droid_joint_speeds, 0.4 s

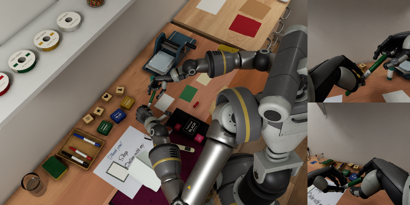R joints 91 -15 -92 69 87 -25 38, 463 394 170, -53 52 -67, 62 78 11, 16, tips 13 19 104, 12 60 105, 5 36 62, -8 33 55, -18 33 50. L joints -39 34 40 134 19 -26 83, 422 433 125, 64 -30 -71, -60 -76 -23, 5, tips 12 -30 104, 18 -49 106, 1 -48 105, -11 -47 102, -23 -43 92. Torso joints 184. Camera -279 543 1267, 54 -11 -84, -21 -98 -1

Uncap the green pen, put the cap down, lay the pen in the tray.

[0.00, 0.00, 0.00, -0.01, 0.00, 0.00, -0.01, 0.87, -0.003, 0.009, 0.000, -0.001, -0.011, 0.000, 0.000, 0.000, 0.000, 0.000, 0.000, 0.000, 0.000, 0.000, 0.000, 0.00, 0.00, 0.00, 0.00, 0.00, 0.00, 0.00, 1.00, 0.000, 0.000, 0.000, 0.000, 0.000, 0.000, 0.000, 0.003, -0.003, 0.000, 0.000, 0.000, 0.000, 0.000, 0.000, 0.000]
